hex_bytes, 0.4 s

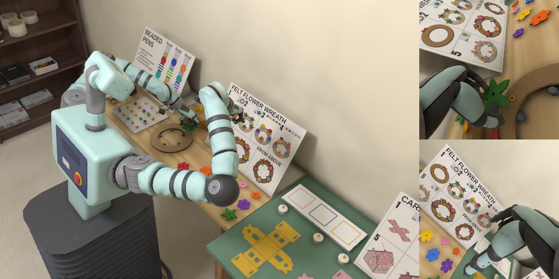R 76 892 1070, 0 100 0, 77 0 64, 61, tips 13 -11 103, 13 89 104, 5 37 63. L -91 1203 1438, 7 100 -2, -97 7 25, 18, tips 13 -17 90, 14 -58 92, 5 -36 60. Base. Camera 1253, 0 66 75, 100 0 0

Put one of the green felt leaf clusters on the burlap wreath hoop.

8008008008008008003F58008008008008008008008008008587F78CC800800800CDC800800800800800800800800800800800800
